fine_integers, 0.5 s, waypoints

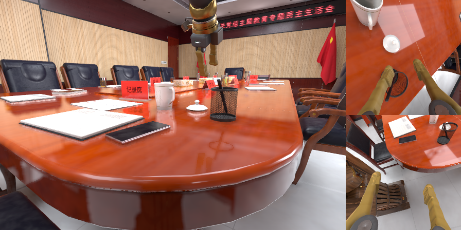R 359 -91 219, 5 73 -68, 85 -39 -35, 100. L 713 268 165, 59 12 -80, 80 -19 57, 48. Camera 164 51 141, 82 53 -23, 54 -84 -1
35933,-9107,21886,-20971,-11495,-5683,10000,71324,26805,16545,20570,17726,7961,4786

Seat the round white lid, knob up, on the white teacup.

35919,-9087,21888,-20970,-11501,-5691,10000,73508,29786,13860,26472,9885,10827,4786
